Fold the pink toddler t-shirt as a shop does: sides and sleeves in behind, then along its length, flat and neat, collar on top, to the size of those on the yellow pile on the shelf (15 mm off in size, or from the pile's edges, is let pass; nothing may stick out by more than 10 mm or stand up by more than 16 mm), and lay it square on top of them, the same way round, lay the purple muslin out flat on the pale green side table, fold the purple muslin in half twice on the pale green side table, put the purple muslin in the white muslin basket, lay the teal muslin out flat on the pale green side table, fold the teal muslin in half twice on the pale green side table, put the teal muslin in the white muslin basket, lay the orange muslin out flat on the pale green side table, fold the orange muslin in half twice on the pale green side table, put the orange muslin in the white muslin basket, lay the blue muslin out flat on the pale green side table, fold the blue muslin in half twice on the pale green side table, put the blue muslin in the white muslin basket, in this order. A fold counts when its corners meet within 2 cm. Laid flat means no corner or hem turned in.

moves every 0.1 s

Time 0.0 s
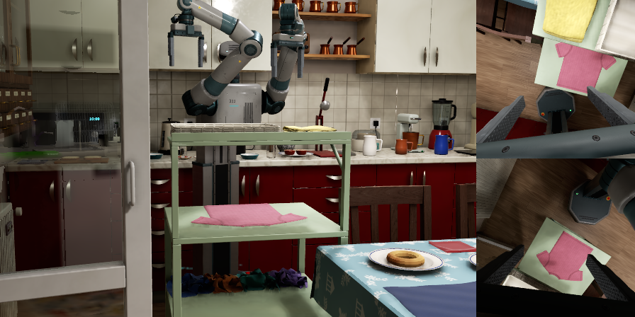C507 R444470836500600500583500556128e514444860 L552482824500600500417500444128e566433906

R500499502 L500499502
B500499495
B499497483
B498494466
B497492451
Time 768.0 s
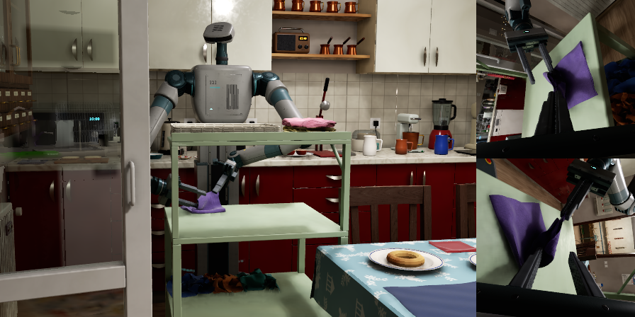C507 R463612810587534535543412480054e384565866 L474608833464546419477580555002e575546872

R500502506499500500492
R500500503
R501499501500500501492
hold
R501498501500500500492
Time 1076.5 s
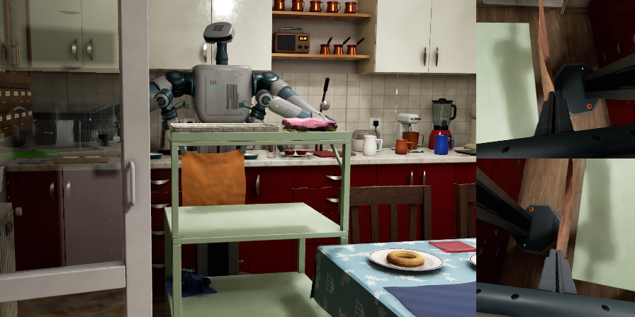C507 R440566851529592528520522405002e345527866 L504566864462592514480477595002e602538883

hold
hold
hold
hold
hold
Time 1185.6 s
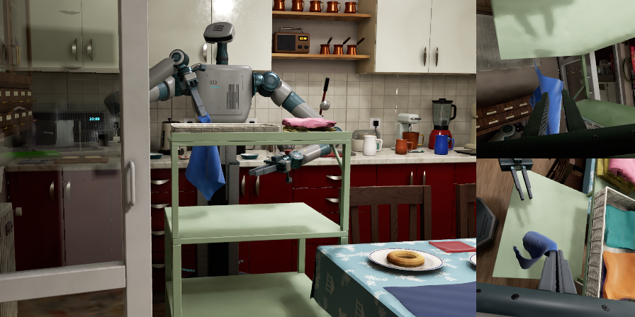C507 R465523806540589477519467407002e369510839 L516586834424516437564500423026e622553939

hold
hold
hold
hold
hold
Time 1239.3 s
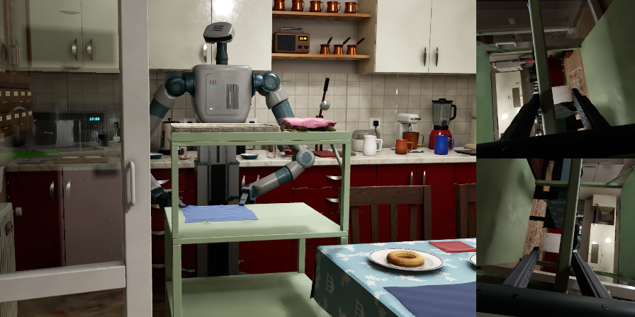C507 R441633833553516417504401484067e363575945 L505633844485516402497599516066e584582936

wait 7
R500500505 L500500505
R499500509 L499500509
R498500512501500500500 L499500513
R497500513 L499500514
R497500513 L499500515
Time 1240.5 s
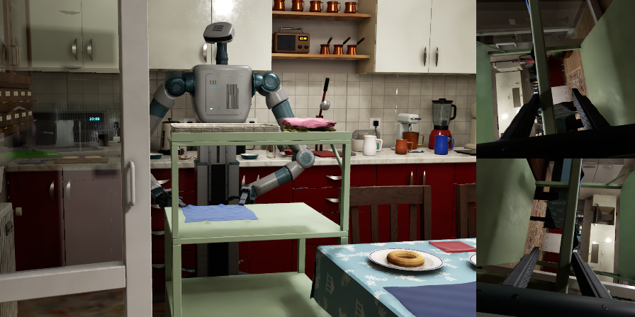C507 R440633835553516417504401483067e362574947 L504633847485516402497599516067e585583938

R497500513 L498500514
R498500513501499500500 L498500514
R498500513 L498500514
R498500513 L499500515
R497500513 L499500514
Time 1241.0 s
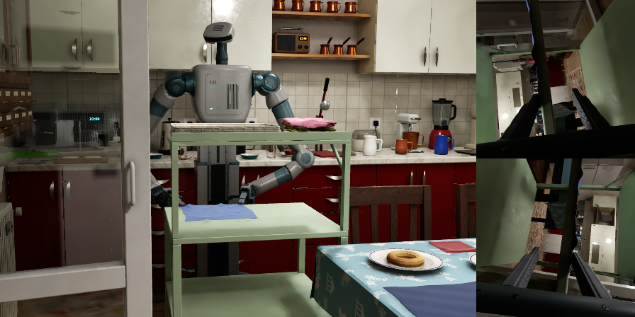C507 R439633840554516417503402483067e360573950 L503633852485516402497599516066e585583941

R498500510 L499500511
hold
R500495503 L500496504e504498498
R500491502500500500500 L501491502
R499487502497500499500 L501487502498500500500
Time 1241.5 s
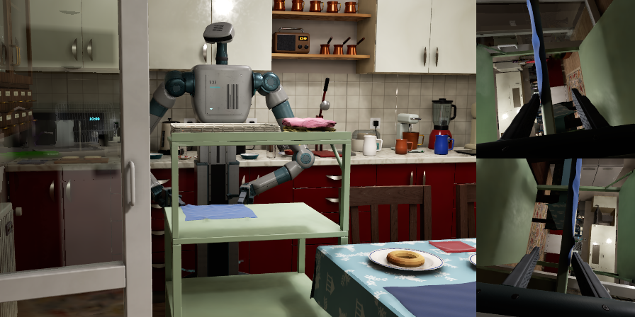C507 R439632842554517417503402482066e360572952 L503632855485516402497599517066e585583942

R499485502494500499500 L501486501495500500500
R499486502492500498500 L500486502492500499500
R500486502491500498500 L500487502491500498500
L500490502
L500495501496500499500
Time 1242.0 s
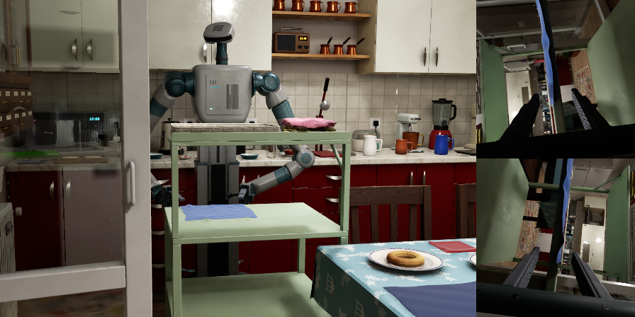C507 R439627843554508416501400491066e359571952 L503627855485508401498600508066e585583943

R500497501
R500498501 L500499501
hold
hold
R500497501500500500492 L500497502501500501492
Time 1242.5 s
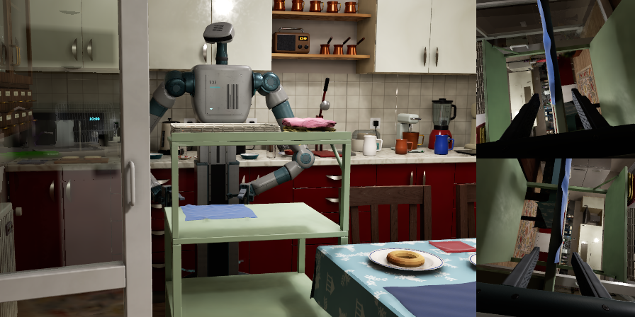C507 R439627843554507416501400492062e359571952 L503627855485507401499600507066e585583943

R500495501501500501500 L500495502502500501500
R500493502502500501492 L500493502503500501492
R500493502 L500493502503500501492
R500495502501500501492 L500495502502500500492
L500497502501500500492
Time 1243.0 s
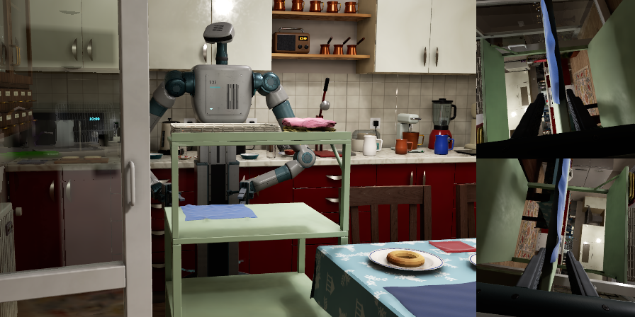C507 R438625843554509416502400490042e358570953 L503625856485510402498599510042e587582943

R500498501500501500494 L500499501500500500492
L500499501500500500494
hold
R500499501500500500500
R500499501500500500492 L500499501499500500492
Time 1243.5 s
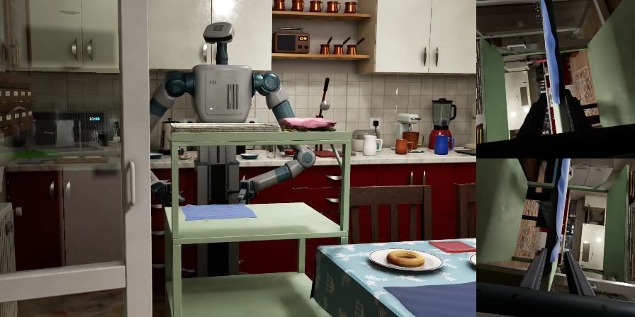C507 R438624843554509416502400490028e358570954 L503625856485510402498599511028e587582943

hold
R501500501500500500492 L500499501500500500492
hold
R501499501500500500492 L500499501500500500492
R500499501
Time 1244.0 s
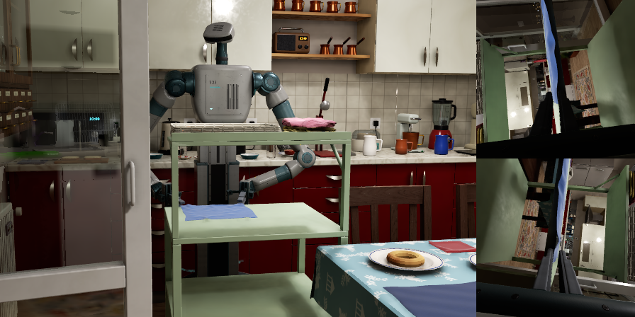C507 R439625843554509416502401490012e358570954 L503624856485510402498599510012e587582943

R500499501500500500495 L500500500500500500495
hold
R500499501500500500497 L501499500500500500497
L501499501
hold
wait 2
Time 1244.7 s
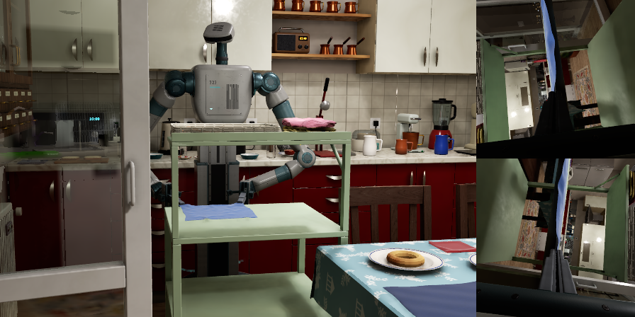C507 R438624843554509416502401490002e358570954 L503625856485510402498599510002e587582943

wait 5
R500489500506500501500 L500489502505500502500
R500479500512500503500 L500478503511500503500
R502469497518499504500 L501469500517500504500e522488497
R503466496520499504500 L503467497520500504500e523486489
R504465494521499504500 L503466493521500505500e521486481
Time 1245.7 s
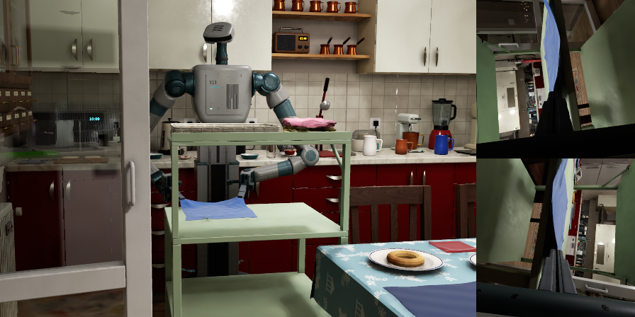C507 R439617842553525419505404474002e361569963 L503617856485525404494596526002e592579943

R504466493522500505500 L504466491522501505500
R503466492523500505500 L503466491523501505500
R502467492523500505500 L502466492523501505500
R501470493523500505500 L501468493523501505500
R500473495522500506500 L500471495522500504500
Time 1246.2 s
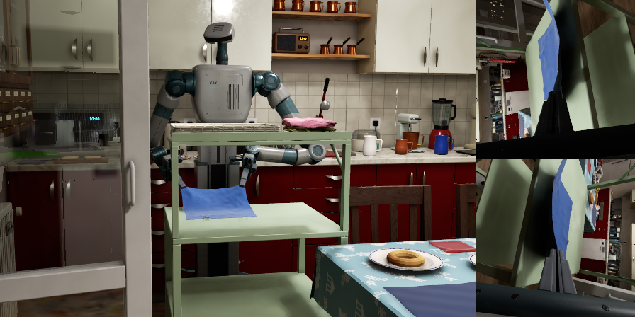C507 R441603839552551431511417446002e377578964 L505604852482552416488583554002e598573931

R500474496521501506500 L501474496521500504500
R501475497520501506500 L501475498520500504500e503482457
R501475497520501505500 L502475498520501504500e503479457
R502475497520500505500 L502474497520501504500e502478456
R502475497521500505500 L502474497521501504500e501477458
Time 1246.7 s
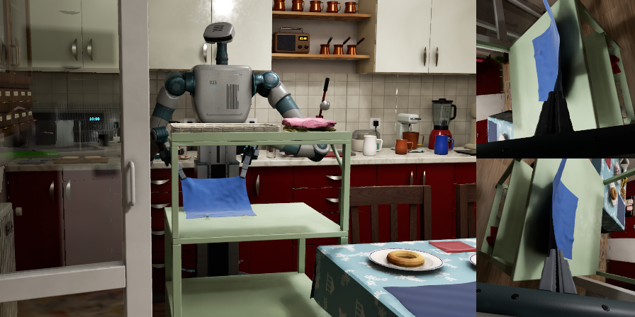C507 R441593837546572448515436425002e377584939 L505594850478572434484564575002e599566914

R502475497521500505500 L501474497521500504500e500476459
R502475497521500505500e494489413 L501474497521500504500e500475461
R502475498521499505500e487480412 L502474498520500504500e500475463
R501470500522499505500e480469410 L502470501521500504500
R500464504523499505500e478459409 L501464504523500505500
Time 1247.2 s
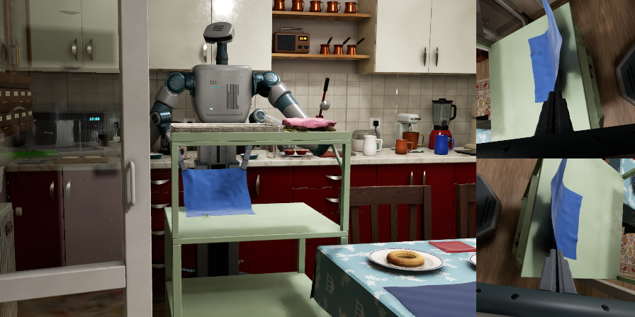C507 R442583835541586471519461410002e373580905 L506583848474586457481539590002e599557899

R500459506524500505500e479451412 L500459507524500505500
R500457508525500505500e481446417 L501457508525501505500e500463463
R500456509525500505500e481440424 L501456509525501505500e505456464
R500457510525499505500e482438433 L501456510525501505500e505457468
R499459514523499505500e484442447 L500459514523500505500e506460474
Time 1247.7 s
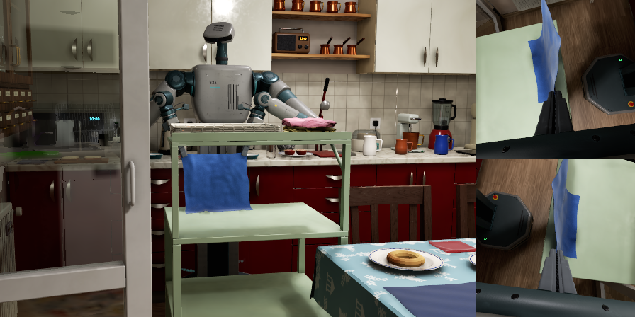C507 R442567837534594501520494402002e365558872 L507567850468594488480506598002e599542884

R498463518521500504500e487451461 L498462519520500505500e507463480
R497465523519500503500e489458471 L497465523518500504500e506469485
R497468525517500503500e489463477 L497468525517500504500
R497476525515500502500e487468485 L497477526515500503500
R496486525512500502500e483473494 L496487526512500502500
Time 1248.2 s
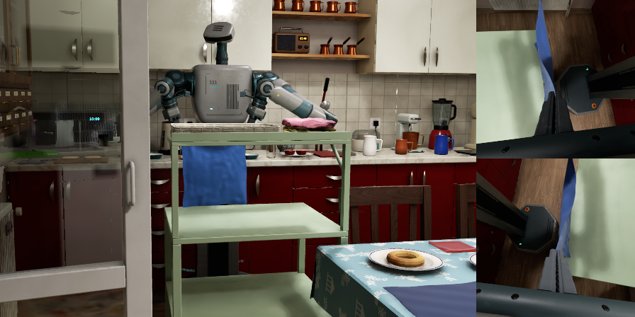C507 R441554845529592525520520404002e360540860 L505553859462592512480480596002e601530878

R496494526510500501500e480476501 L496495526509500502500
R496498526508500501500e479478504 L495499526508501502500
R497504520e480480506 L497505520
R498511513e482483507 L498512513
R499517506e483485508 L500517507500500500500
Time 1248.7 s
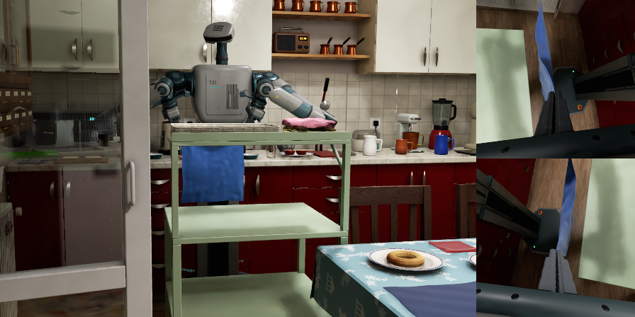C507 R439554854527590535520530407002e352531861 L504554867460589521481470593002e601533879

R500519503499500500500e485485506 L500520503
R501520499497500499500 L501520499497500499500
R502520496495500499500 L501520495495500499500
R502520493494500498500 L502520493494500499500
R502519492494500499500 L502519492494500499500
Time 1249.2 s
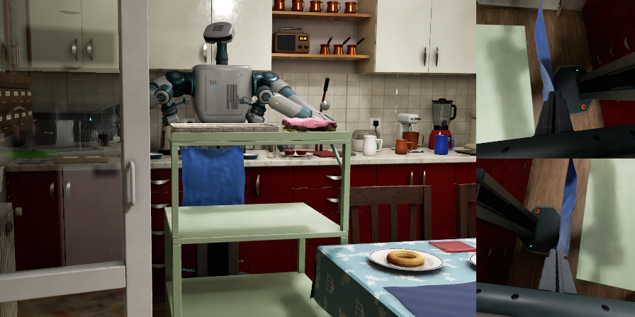C507 R439562853528591532520527406002e347529864 L504562866461591518481474595002e601537882

R502514494 L503514494
L502508496
hold
R501499500499500500500 L501500501499500500500
R501499501
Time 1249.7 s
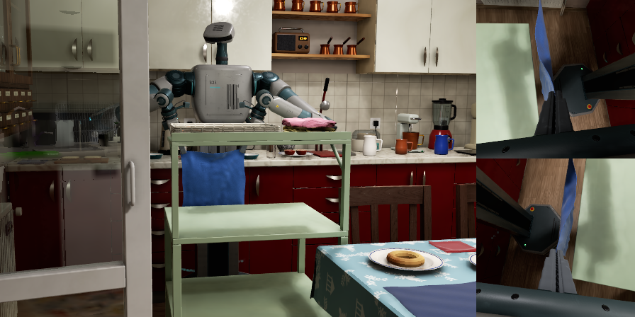C507 R440566851529592528520523405002e347530866 L504566864462591514481477595002e602539884

hold
hold
hold
hold
hold
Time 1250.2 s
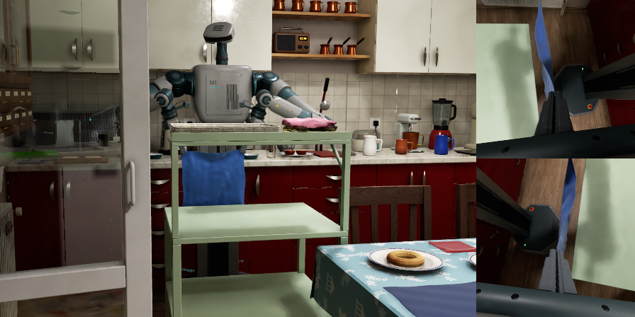C507 R440566851529592528520523405002e347530866 L504566864462591514481477596002e602539884

hold
hold
hold
hold
hold
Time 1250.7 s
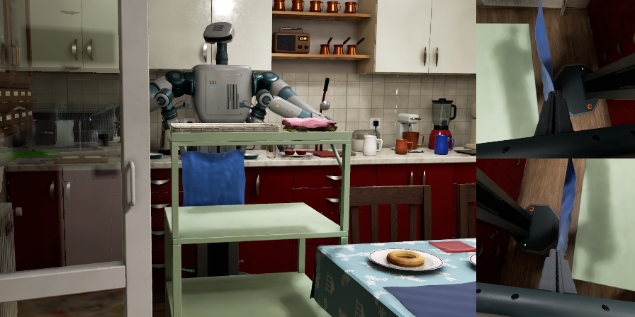C507 R440566851529592528520523405002e347530866 L504566864462591514481477596002e602539884

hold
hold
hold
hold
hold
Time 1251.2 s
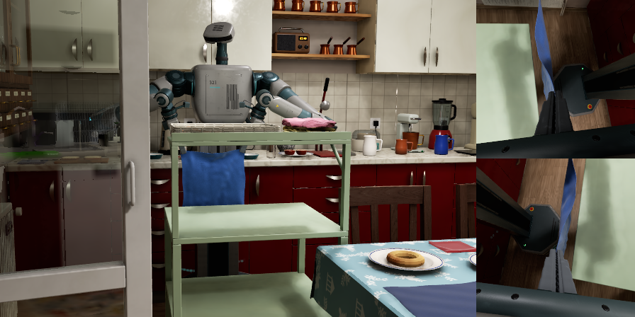C507 R440566851529592528520523405002e347530866 L504566864462591514481477596002e602539884

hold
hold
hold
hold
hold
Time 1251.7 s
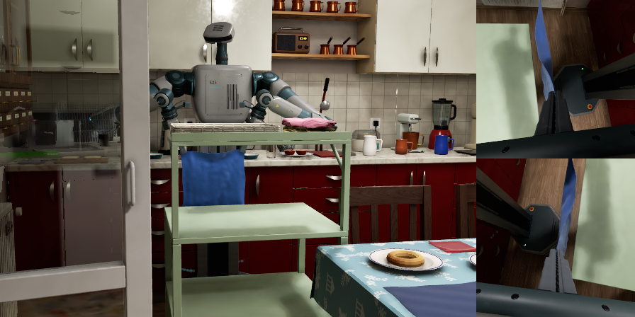C507 R440566851529592528520523405002e347530866 L504566864462591514481477596002e602539884

R503503491498500499500 L503504491498499499500
R505507481495501499500 L505508480495499499500
R506510472494501498500 L507511471493499498500
R506511469493501498500 L508512468493500498500
R506511468492500498500 L508512468492500498500
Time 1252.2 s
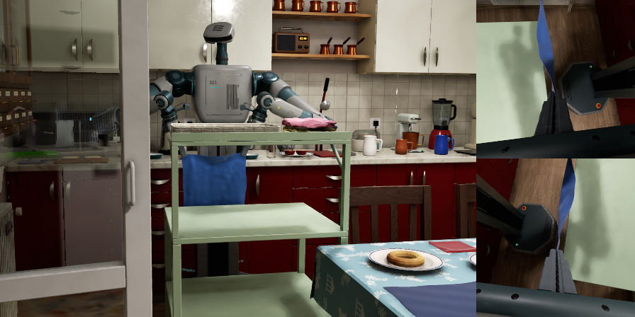C507 R441569842531592522520517403002e349532865 L506569855464593508480484597002e602538884

R506512468492500499500 L508512468492500499500
R507514468492500499500 L508513468492499499500
R508515467492501499500 L509515468492499499500
R508516467491501498500 L508517467492500498500
R507517467491501498500 L508518467491500498500
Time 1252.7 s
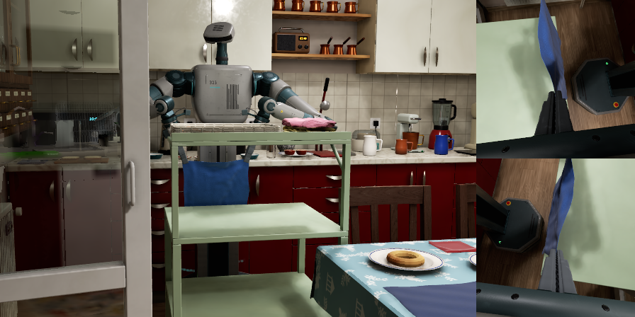C507 R444575828533594512520506402002e352534863 L509576842465594499480494598002e602539884

R507517467491500498500 L507518467492500498500
R507518467492500499500 L507517467492500498500
R508517467492500499500 L508517467492500498500
R508518467491500499500 L508517467491499498500
R508518467490500498500 L509518467490499498500
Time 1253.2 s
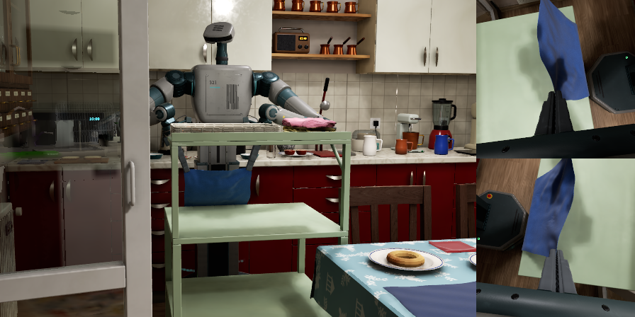C507 R447583814535594502520495402002e356538862 L512583828468594488480505598002e601540884

R507518466489500498500 L508518466488500498500
R507517466488500497500 L508518466487500498500
R508517465487500497500 L508518465487500498500
R508518465487501497500 L509518465487500498500
R508518465487501498500 L509518465487500497500
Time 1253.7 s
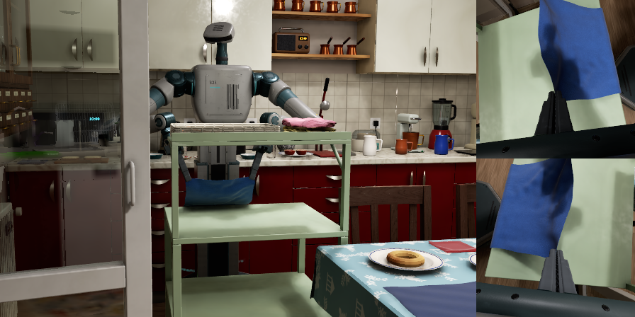C507 R450591800538592487520479404002e359542862 L515591813470592473480522596002e600543885

R508518465487501498500 L508518465487500497500
R508518465487500498500 L508518466487499497500
R507515466487500497500 L508515466487499498500
R507512466487500497500 L508512466487499498500
R508509466487500497500 L508509466487500498500
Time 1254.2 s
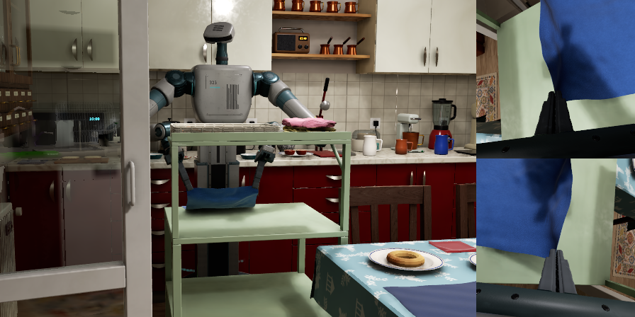C507 R453597786541587472519462409002e363546863 L518598799474587458481538590002e598546886

R508508466487500498500 L508508466487500497500
R507508466487501498500 L508508466487500497500
R507507468487501498500 L507507468488500497500
R505505478 L505505478491500498500
R502502490494500499500 L503502490
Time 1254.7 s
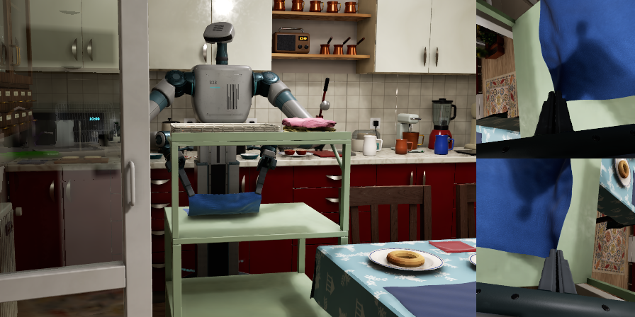C507 R455601773543580459517448416002e367550862 L521601786477580445483552584002e595549886

R499500507496500499500 L500500507496500499500
R497500521495500499500 L497501521495500499500
R495500530494500499500 L494501530494500499500
R494501534494500498500 L493502534494500499500
R494501535494500498500 L493502535494500499500
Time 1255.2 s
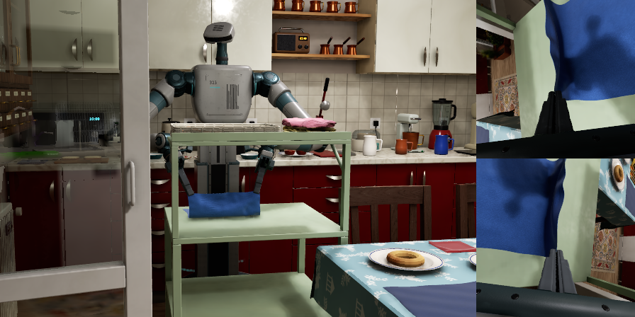C507 R454601782544577453516442420002e362552869 L519601795478577440484558580002e597553892

R494502534494500498500 L493503534494500499500
R494505533494500499500 L493505532493500499500
R494507532493500499500 L494507531493500499500
R494510531493500499500 L494509531493500499500
R495510530493500498500 L494510530493500499500
